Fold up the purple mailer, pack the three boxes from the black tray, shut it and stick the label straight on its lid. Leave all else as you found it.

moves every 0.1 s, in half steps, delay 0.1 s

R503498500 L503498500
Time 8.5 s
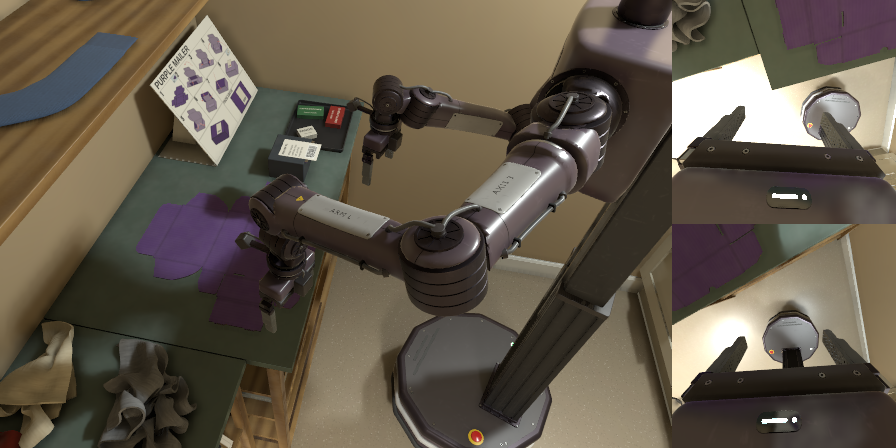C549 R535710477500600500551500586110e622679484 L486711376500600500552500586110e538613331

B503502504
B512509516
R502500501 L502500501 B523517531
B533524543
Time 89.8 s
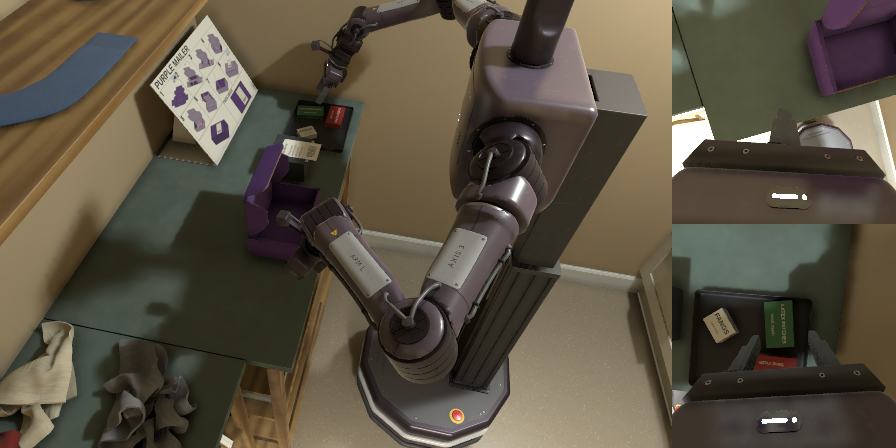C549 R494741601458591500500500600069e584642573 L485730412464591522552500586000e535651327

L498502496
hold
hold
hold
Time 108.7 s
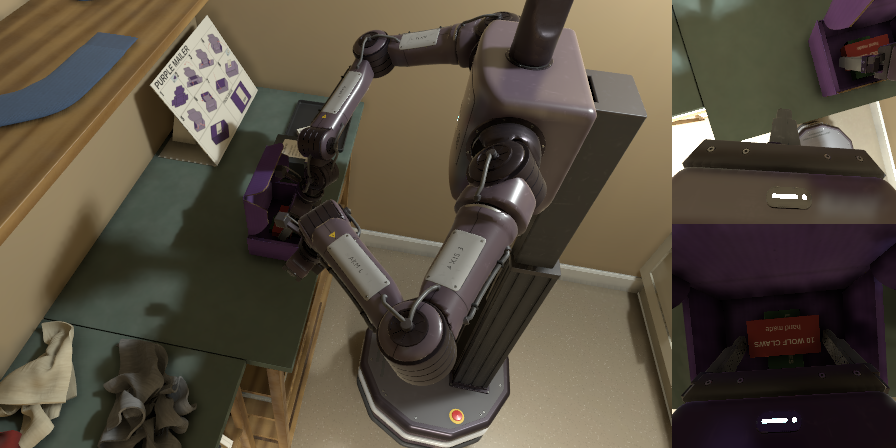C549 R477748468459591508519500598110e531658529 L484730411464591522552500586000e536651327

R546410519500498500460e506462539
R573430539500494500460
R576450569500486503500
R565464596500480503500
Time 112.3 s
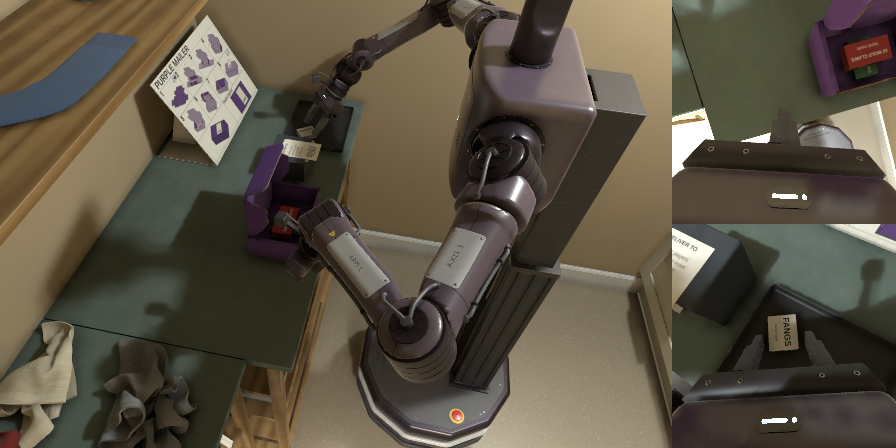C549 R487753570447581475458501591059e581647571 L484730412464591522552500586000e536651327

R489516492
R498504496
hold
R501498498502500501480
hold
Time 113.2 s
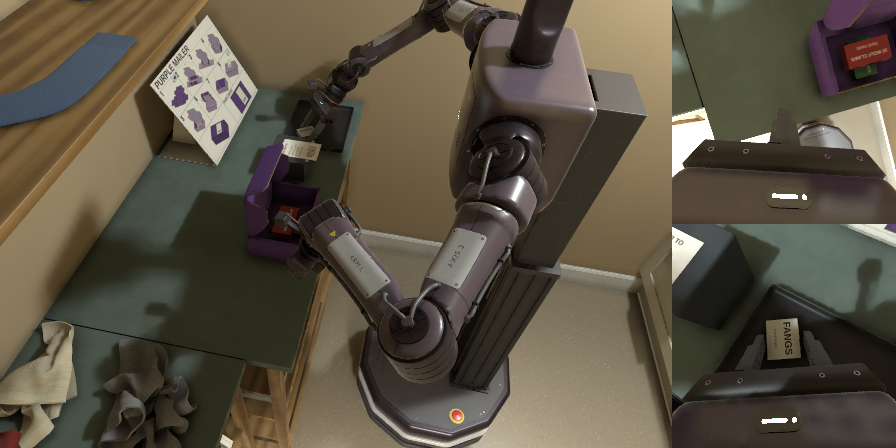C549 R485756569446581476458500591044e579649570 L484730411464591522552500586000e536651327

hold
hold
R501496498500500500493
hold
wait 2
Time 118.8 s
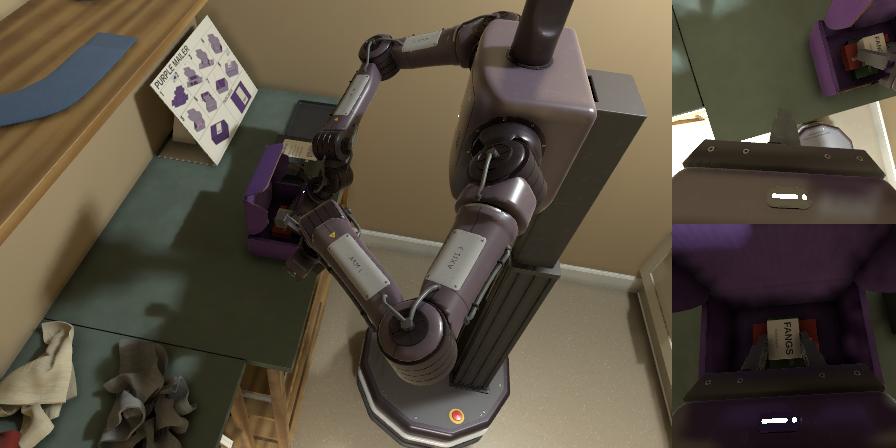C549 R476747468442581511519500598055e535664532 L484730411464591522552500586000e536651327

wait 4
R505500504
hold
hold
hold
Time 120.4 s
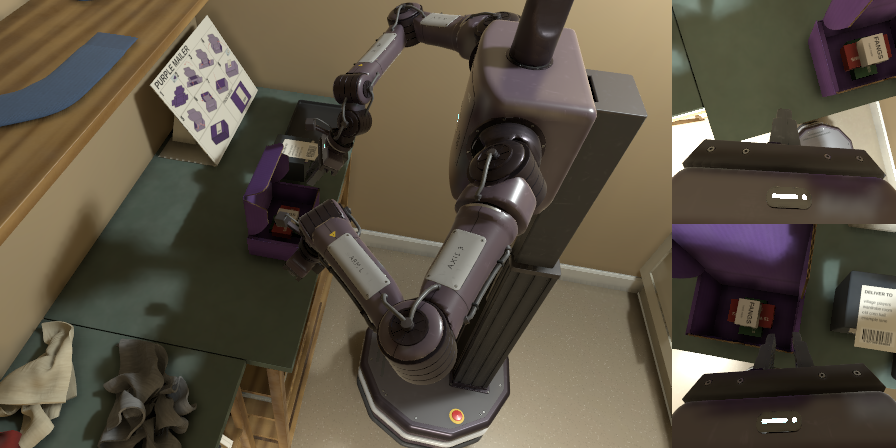C549 R491727492453588493483499599014e559651562 L484730411464591522552500586000e536651327

R468434556494436501500
R451430536494436508500 L505500506502498501500
R442432521493436510500e502466507 L515504546511488498500
R436438512493436510500 L529510592521480498500e466538539
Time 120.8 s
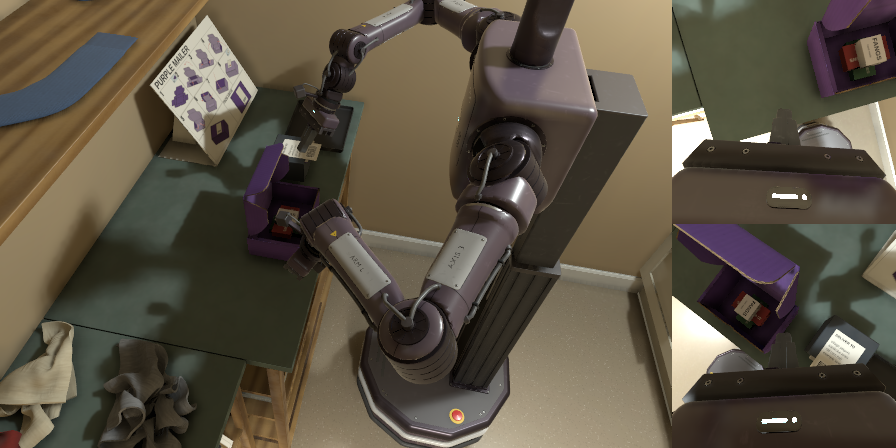C549 R481712501459585468439501579000e568642568 L486730416464590524548497587000e534653328

R426448495493436510500 L536512612524476498500
R420460477491436508500 L538510613525474496500
R419474462491442506500 L534510605524476498500
R420484450492446504500 L531508596521478498500
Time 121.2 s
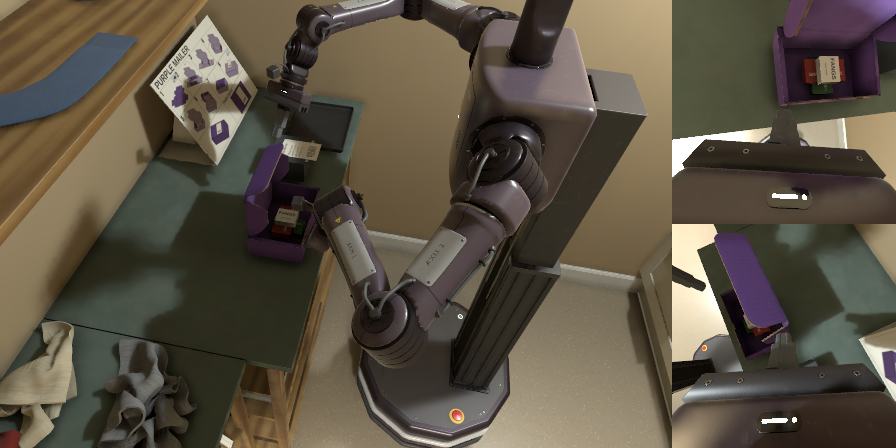C549 R466704499473581448412501547000e557639563 L492733437461586532533481592000e528662337

R440496443495458504500e403478413 L526514582520480503500e488544546
R467508440498476503500 L520526567520482510500e493528532
R487520440500488503500 L515532556518482516500e486516532
R499530432500492500500 L502540541513484520500e473504540
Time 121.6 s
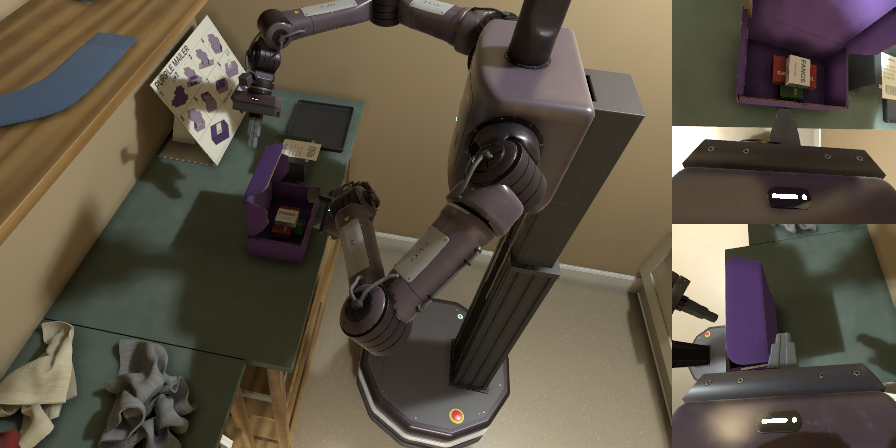C549 R454706484487579440402500521000e536636545 L497739456450578538519467593000e524673349

R501538421500494500500 L477552520508488523500e464496548
R502532437 L472544504504492521500
R503516470 L484520495
hold
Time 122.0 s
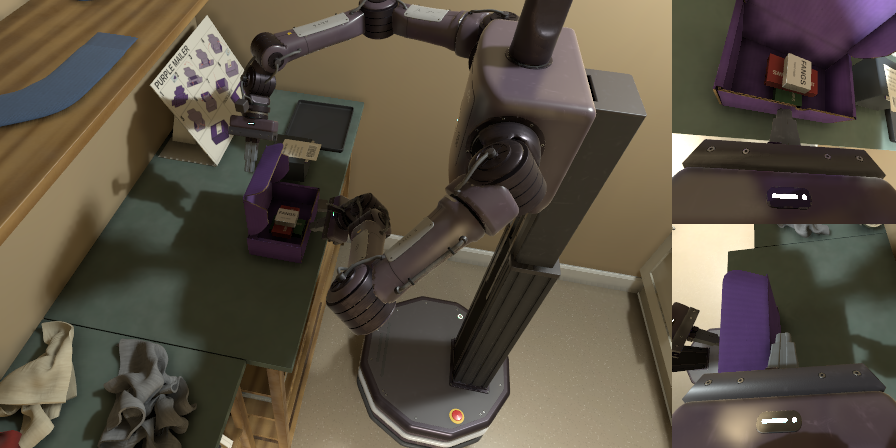C549 R454712472489579440402501518000e532640539 L493747459439570537516466592000e519672357

hold
hold
hold
R532508494
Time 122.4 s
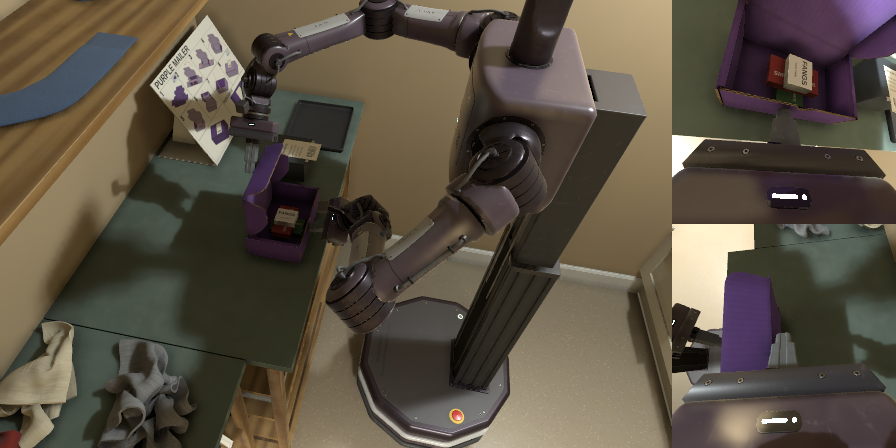C549 R454712472489579439402500518000e533640539 L493747459439570537517466592000e519672357

R563518490500500497500
R567536490499504494500
R555558494500510493500
R533574492500514493500
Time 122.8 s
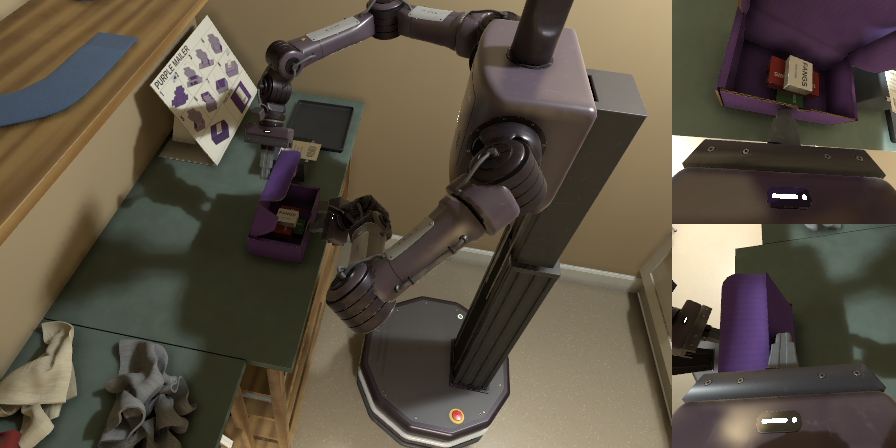C549 R466719470489579440403503522000e539646546 L494747459439570537517466592000e519672357

R515574496500514493500 L506494499
R508548499 L532470494499504492500
R506518499 L557446490498506483500
R506504499500502500500 L546434492498506486500
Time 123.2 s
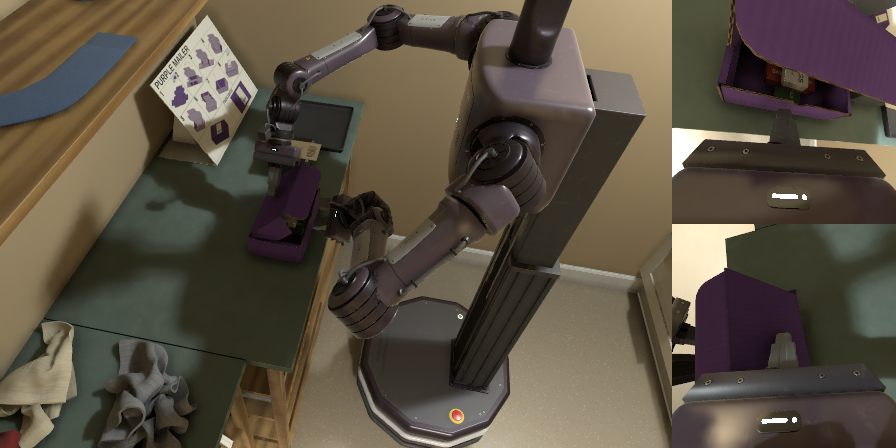C549 R467729470488579440404506528000e540651546 L500741458444574538517465592000e522672352

R506502499 L522432497497504490500e535522476
L506432499497504490500e535536496
L488426506500502497500e529546522
L472420514501496506500e514552545
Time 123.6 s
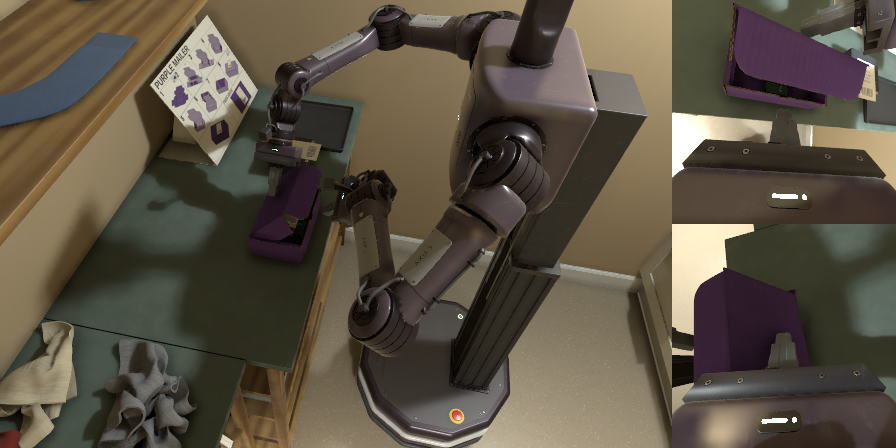C549 R468729470487579440404506529000e540651546 L501725458449577539518465592000e529679350

L454424525503492520500e482516544
L441436536506488529500e444464531
L458460526503490522500e448458519
L484484508
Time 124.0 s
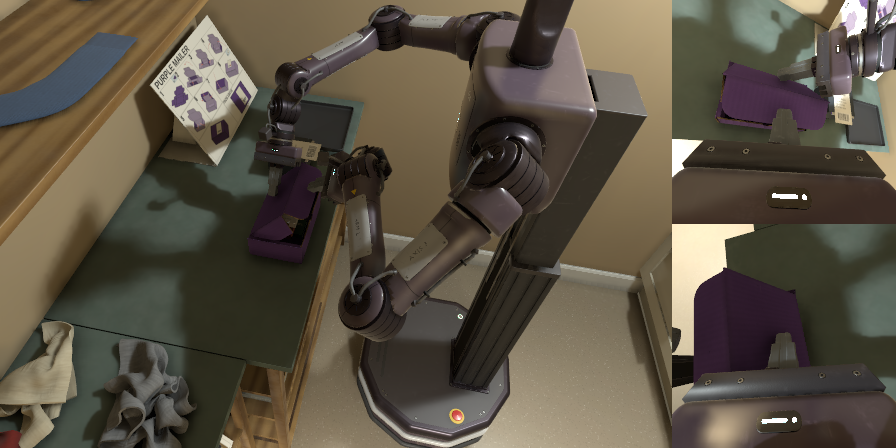C549 R468729470487579440404507529000e540651546 L491712464435567537517466592000e522676357

hold
hold
hold
hold
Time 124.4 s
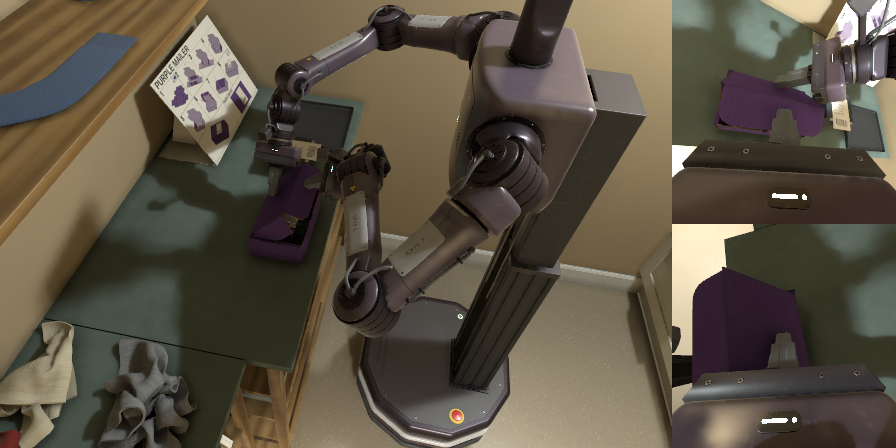C549 R468729470487579440404506529000e540651546 L491712464435567536517466592000e522676357

hold
L504498501
hold
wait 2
L510530497500502500500e477460488
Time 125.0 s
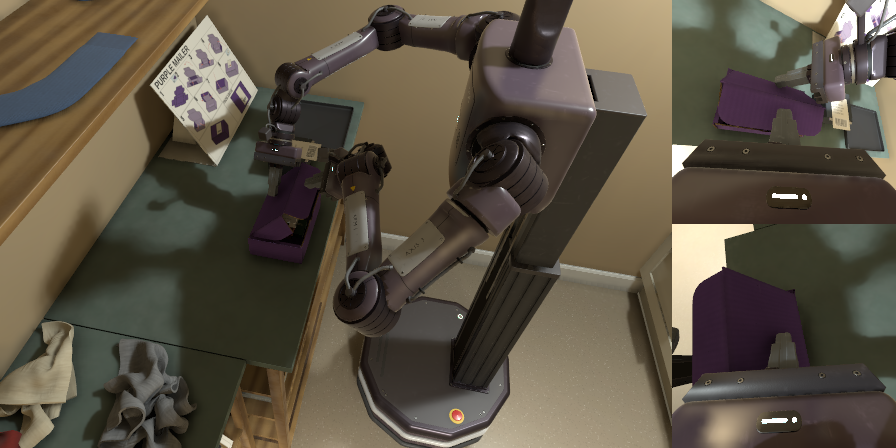C549 R468729470487579440404506529000e540651546 L491712464435567536517466592000e522676357

R503502500 L514560495e454430488
R500510500 L510558490e460438500
R498516499 L510544493e474462508
R502514497500502500500 L511538496e480476513
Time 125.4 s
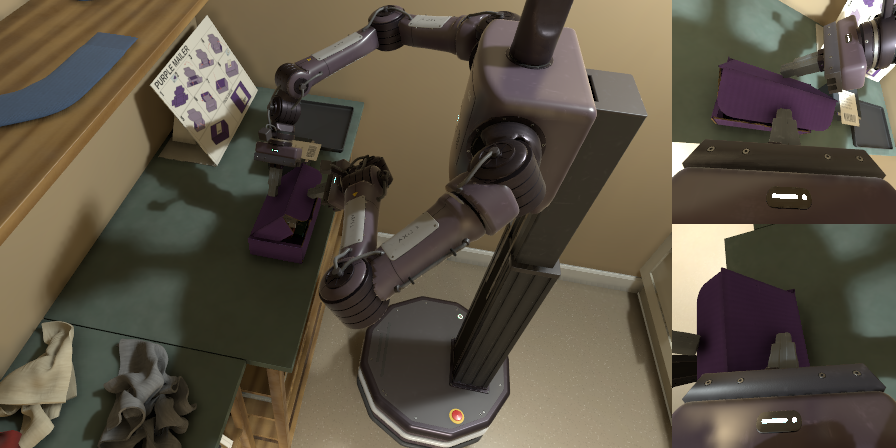C549 R468730470488579440404507529000e540652545 L493722463435567537517466592000e514664357

R505508496 L510538497e481482518
R510508497500500503500 L507540498e483486520
R510508497502500504500 L503542500e485490524
R508504499 L496534499e492498517
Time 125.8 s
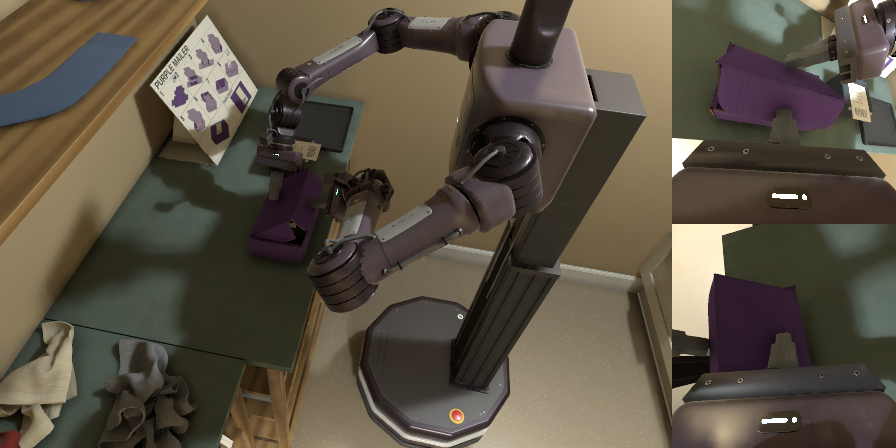C549 R468732469487579440405506529000e540653546 L494729463435567537518466592000e510661360

R506502499 L489524502e500506507
R504500498 L486518502e500506503
R504500498499500502500 L487514500e502506501
R507504498 L490516500e501506506
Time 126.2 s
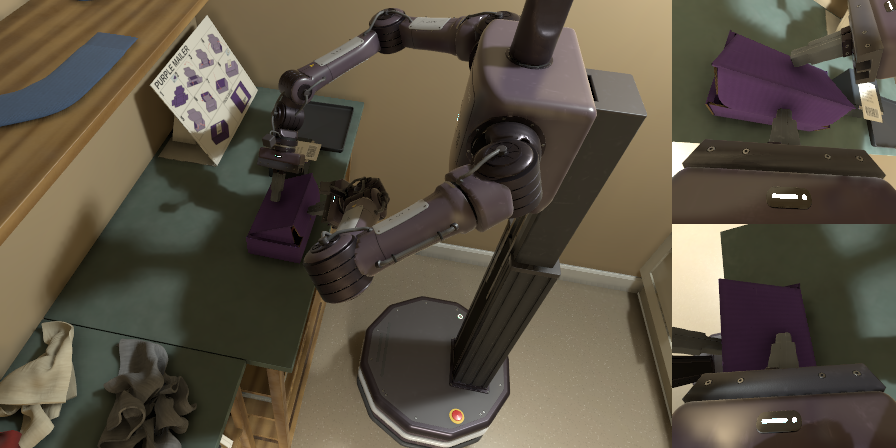C549 R469733469486579441405505530000e541653547 L492736463435567537518466592000e509660363

R508506496 L497518500e498504509
R508506496 L503516500e498504509
R507506498502500501500 L503510500e498502506
R510508497 Le500502503
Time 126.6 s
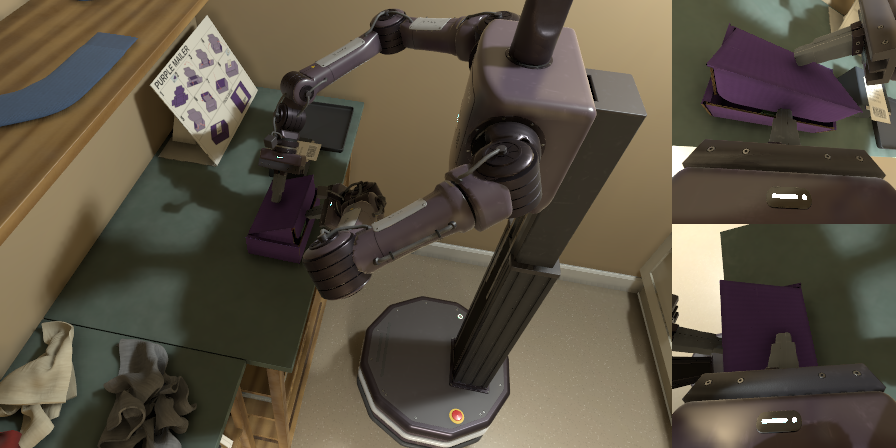C549 R470734469485579440405504530000e542654547 L491740463435567537518466592000e509661365

R510510497 L501500498
R508508499500498500500
hold
hold
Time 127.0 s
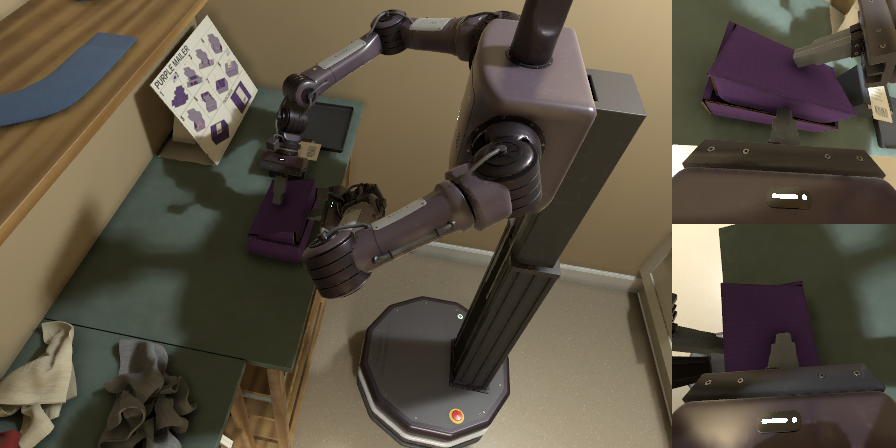C549 R470735469484579441404503529000e542655547 L492740463435567537518466592000e509661365

R507504498500500500500 L522480474501504496500
R508508499 L538462446501506486500
R510512497502500501500 L528462426502510474500e555478384
R511516498503500502500 L506468412504516465500e565458384
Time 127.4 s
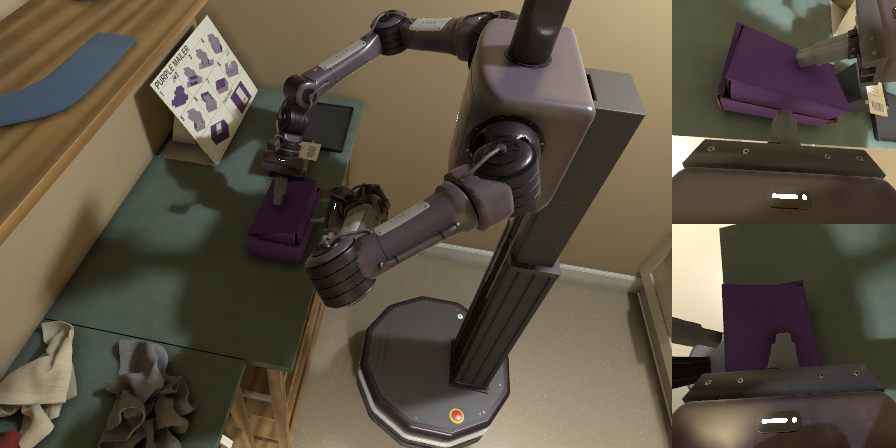C549 R471736469483579440404502530000e543655548 L496735456442571539518464592000e515657350

R508522499 L495472404503518460500e563440400
R506528499500500503500 L495474406500516460500
R504520501 L498482439499510472500
R504510501
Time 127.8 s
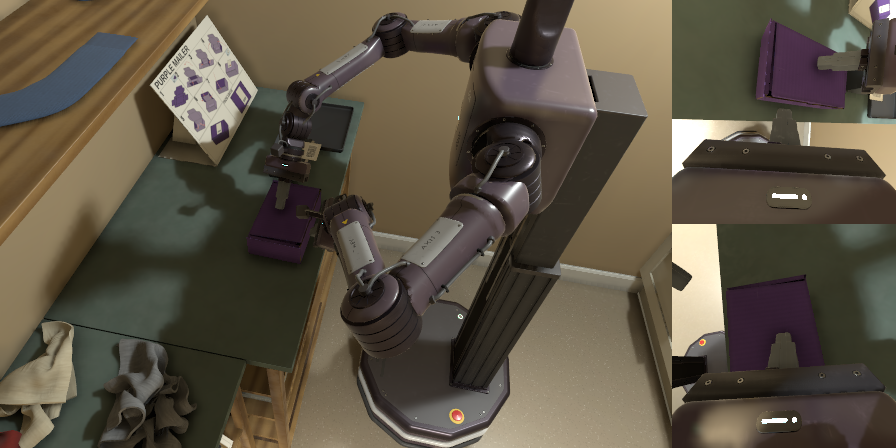C549 R472740468482579441404500530000e544657548 L495730438466582546518458589000e525647334

L501500498
hold
hold
R513456520495508496500 L466496489496504495500
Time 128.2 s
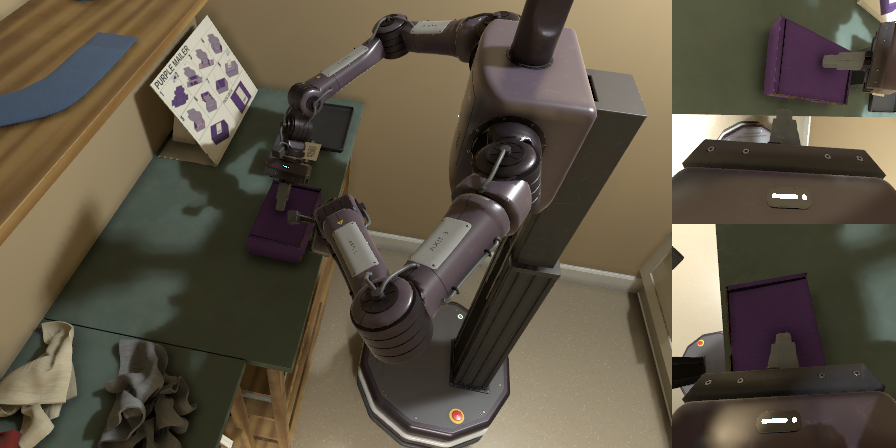C549 R472741468481579441404500530000e544657548 L495729435471584546517457589000e527646332

R523412540488520493500e545470556 L426492479492508491500
R533416552474538488500e579480571 L406488489490508490500
R546448555460556483500e609504571 L409488502490508490500
R551464556454566481500e622508564 L442490507495506494500
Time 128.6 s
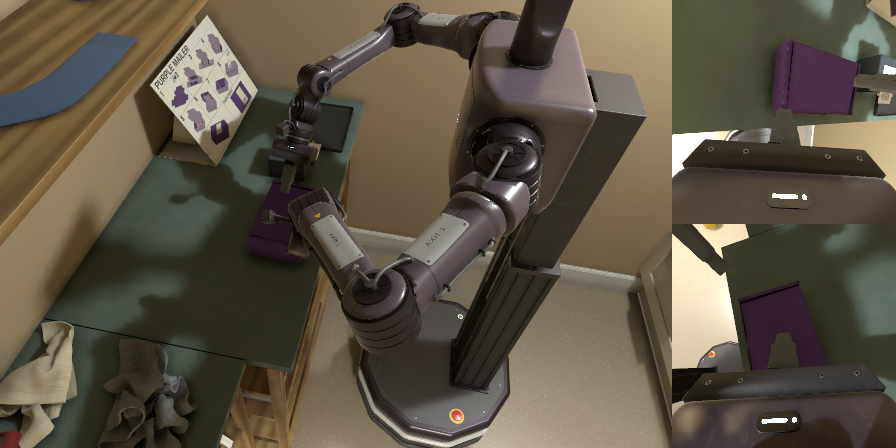C549 R478727476474572435413512549000e561654562 L479728433478588543520461590000e519643338

R549468554454566481500 L483494502
R549468552454566481500
R546470549454568481500
R540474553453568480500
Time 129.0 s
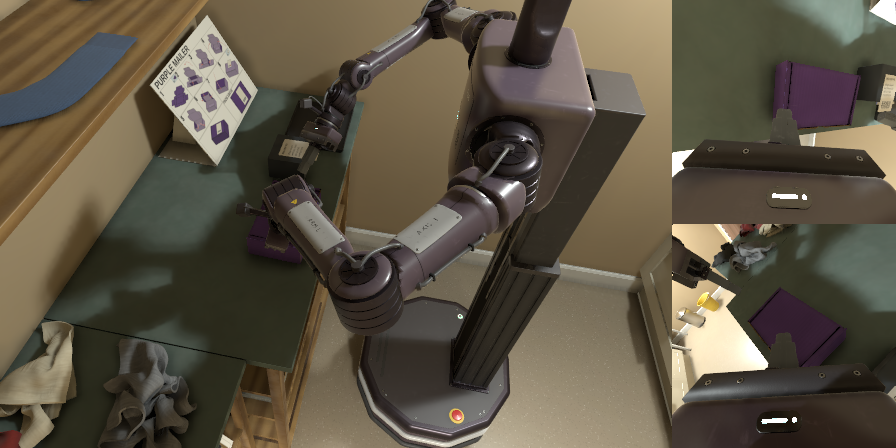C549 R488720488449555434450544575000e587652571 L474727434481589542521462590000e518643340

R537476558453566480524
R533478562454566481500
R532480564454568481500
R527484568454568481500
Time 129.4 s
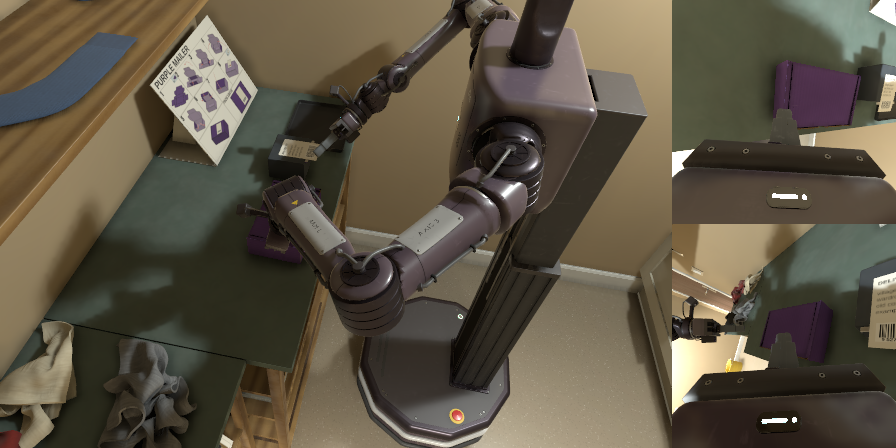C549 R496716501426544449497573568000e602643573 L474727434481589542520462590000e518643340

R521486568454566481500
R517488568454566481500
R514490568456566479500
R513492572457566480500
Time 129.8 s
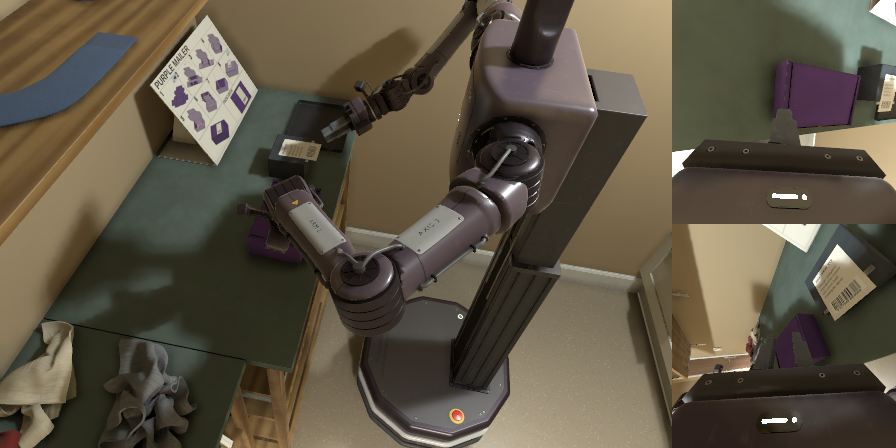C549 R501713516413543476536588530024e607637573 L474727433481589542520462590000e518643340

R513492570460562483500
R509494542474540491500
hold
R501500498498502499500
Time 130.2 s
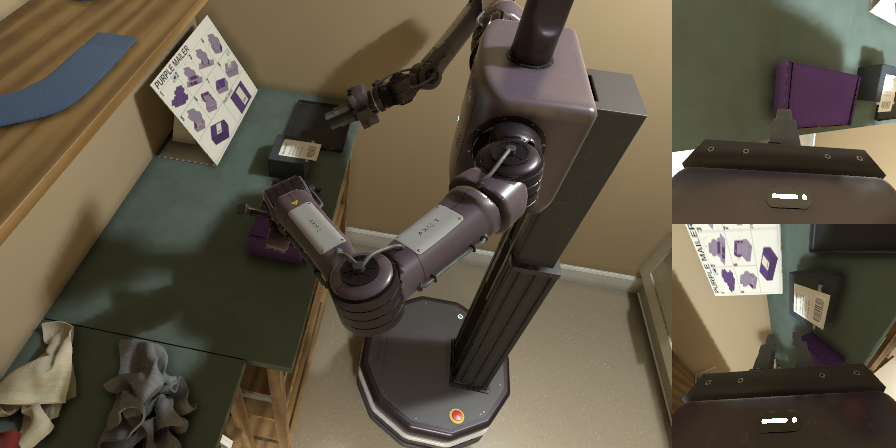C549 R503712528413549496549587494024e609633573 L474727433481589542520462590000e518643340

hold
hold
R504498498
hold
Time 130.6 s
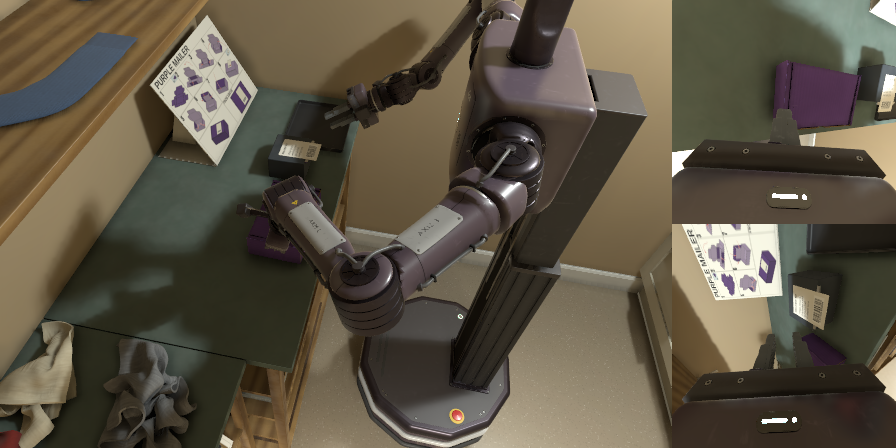C549 R502712528413549497549587493024e609634573 L474727434481589542520462590000e518643340

R505518496501498508500
R508554496503498522500
R511578496506498532500
R514584495508498533500e456614482
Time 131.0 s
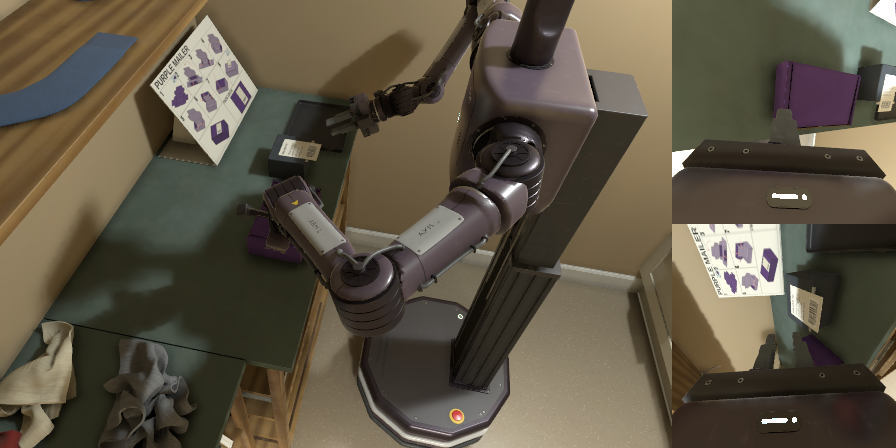C549 R504722527407537496537593495024e604646573 L474727433481589542520462590000e518643340

R511582496508500533500
R502576494506500532500
R490560497505500524500
R472530501503500512500
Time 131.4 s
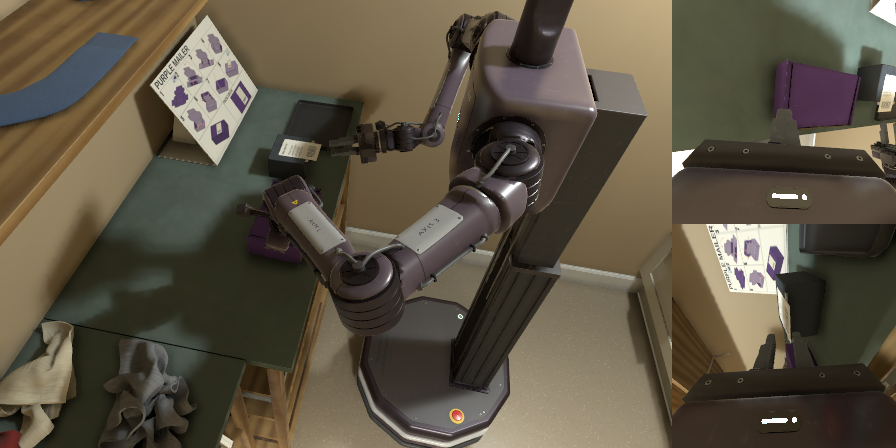C549 R504738527401516497516599500024e597669565 L474727434481589542521462590000e518643340

R458510506
R455502506500500500500
R465500506
hold
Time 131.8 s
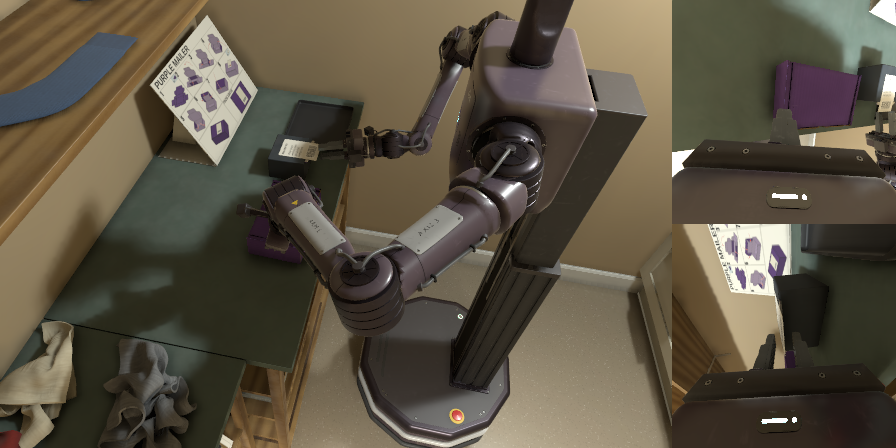C549 R494740528401514497514599501024e594672563 L474727433481589542520462590000e518643340

hold
hold
R503498500500500500476
hold
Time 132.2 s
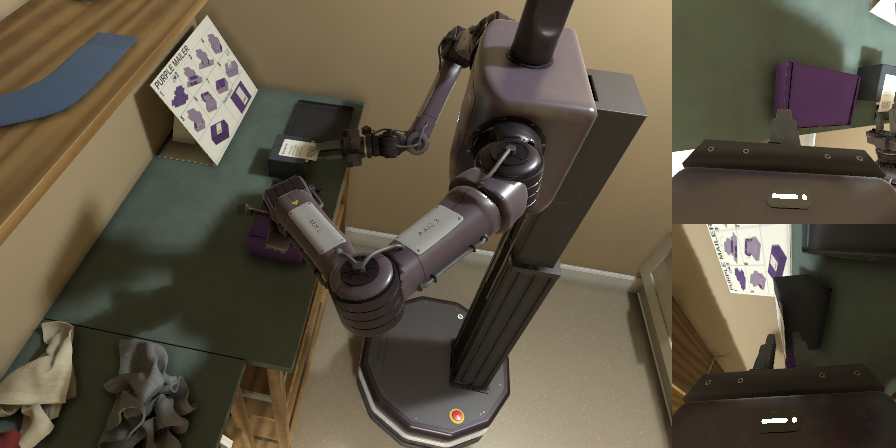C549 R494740528401514497514599501024e594672563 L474727433481589542521462590000e518643340

hold
hold
hold
hold
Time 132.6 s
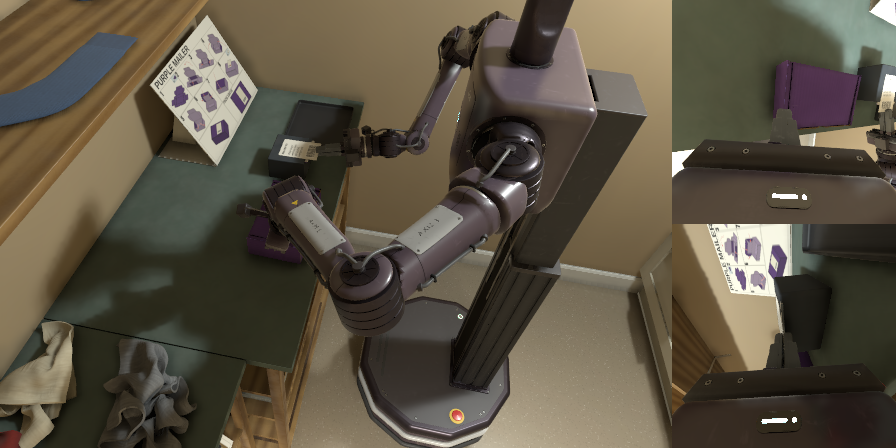C549 R494739528401513497513599500000e594672563 L474727433481589542521462590000e518643340

hold
hold
hold
hold
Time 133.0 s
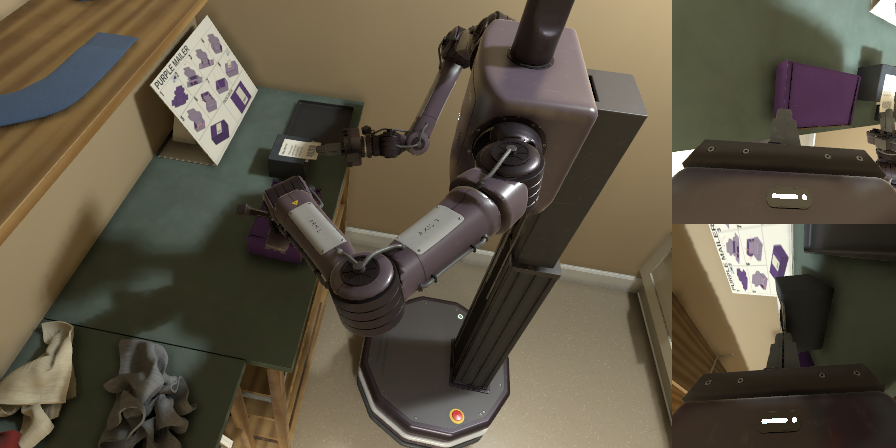C549 R494739528401513497513599500000e594672563 L474727433481589542521462590000e518643340

R512492497503500502500
R522478497502500507500
R535458494502500501500
R533438492500500493500
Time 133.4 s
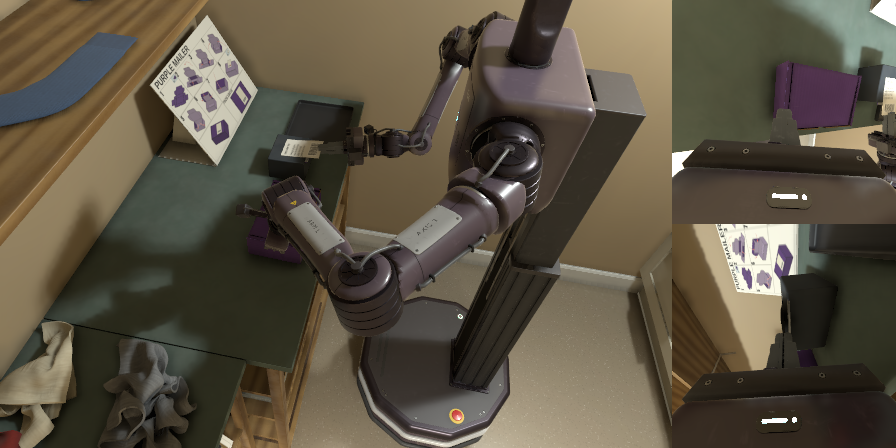C549 R498735528401511497511599501000e596669565 L474727434481589542520462590000e518643340

R528428486498500483500
R520426473495500476500
R499444442495500474500
R477466410494502475500e476504499
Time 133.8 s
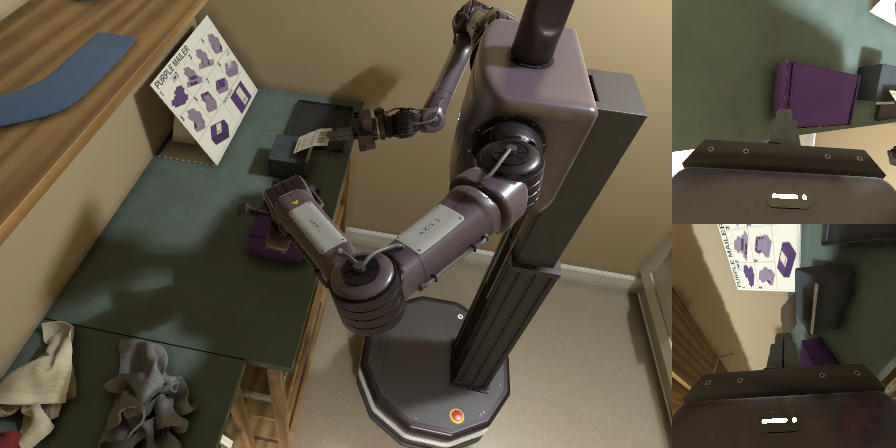C549 R502721523403524497524597498000e601656570 L474727434481589542521462590000e518643340

R466482395492504477500
R462492394493504480500
R462496394493502480500
R463496392493502480500e428570456
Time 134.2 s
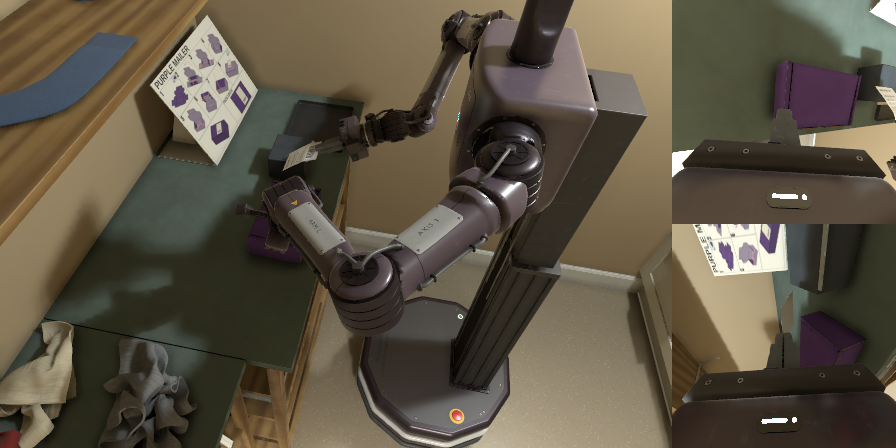C549 R494718501408540497540591492000e593663568 L474727433481589542520462590000e518643340

R462496394493504480500e421568446
R462496394494504478500e422562437
R463496392494504478500e429558427 L500498500
R466496402494504481500e444558421
